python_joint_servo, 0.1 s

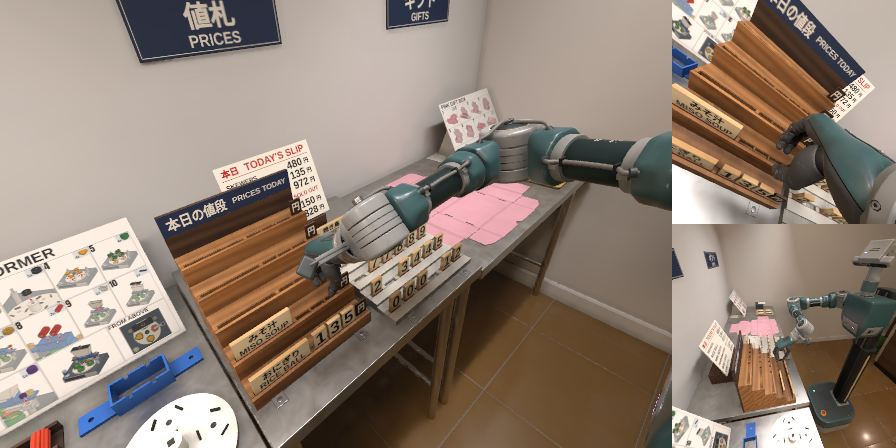R joints 79 21 -92 111 35 -89 92, 527 63 106, 11 0 -99, 99 -1 11, 22, tips 15 28 125, 23 65 125, 6 65 125, -10 40 66, -22 39 60. Torso joints 694. Base. Camera 152 292 519, 68 -49 -54, -63 -77 -9
arm.servo_j([1.384, 0.368, -1.607, 1.933, 0.611, -1.553, 1.598])
arm.gripper.move(0.022)
arm.move_thumb(0.015, 0.028, 0.125)
arm.move_index(0.023, 0.065, 0.125)
arm.move_middle(0.006, 0.065, 0.125)
arm.move_ring(-0.010, 0.040, 0.066)
arm.move_little(-0.022, 0.039, 0.060)
torso.move(0.694)
base.move(0.000, 0.000, 0.000)

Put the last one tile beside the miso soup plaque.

arm.servo_j([1.376, 0.534, -1.626, 2.055, 0.593, -1.512, 1.583])
arm.move_little(-0.021, 0.039, 0.060)
